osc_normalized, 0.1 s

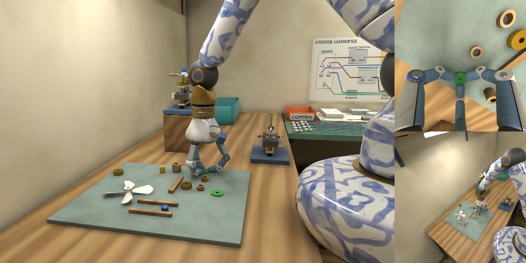R 467 -97 8, 1 -1 -100, 95 30 0, 22, tips 0 -19 132, 17 9 132, -16 9 132. Base. Camera 211 558 290, 37 -90 -24, -92 -38 -1

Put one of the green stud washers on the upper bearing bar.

[0.000, 0.000, 0.000, 0.000, 0.000, 0.000, 0.90, 0.000, 0.000, 0.000, 0.000, 0.000, 0.000, 0.000, 0.000, 0.000, 0.000, 0.000, 0.000]
